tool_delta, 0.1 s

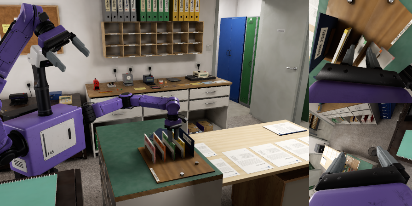R -272 106 846, 70 67 -24, -60 38 -70, 94. L 106 644 1352, 2 100 -8, -79 -3 -61, 36. Base. Camera 782, 0 30 96, 100 1 0

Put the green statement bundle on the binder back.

R500500500 L499499506500500506500
